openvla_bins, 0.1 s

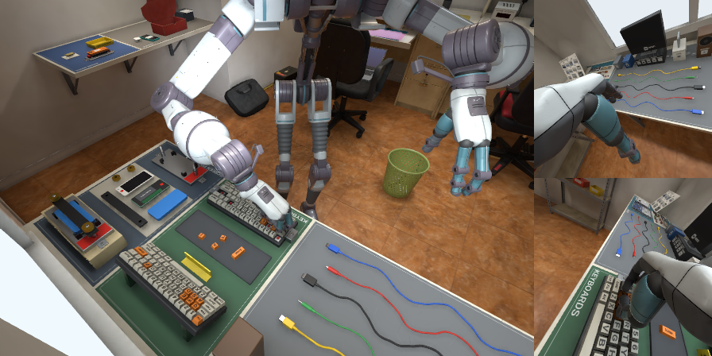R 27 138 849, 9 65 75, 74 46 -49, 1, tips 24 42 133, 27 73 135, 9 55 81. L 403 -27 642, 1 72 70, -8 -69 71, 119, tips 21 14 152, 30 -130 154, 6 -130 154. Base. Camera 722, -1 -72 -70

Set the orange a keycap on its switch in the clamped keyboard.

128 128 128 128 128 128 5 128 127 128 128 129 128 128 128 128 128 128 128 128 128 128 255 128 128 128 128 128 128 128 128 128 128 128 128
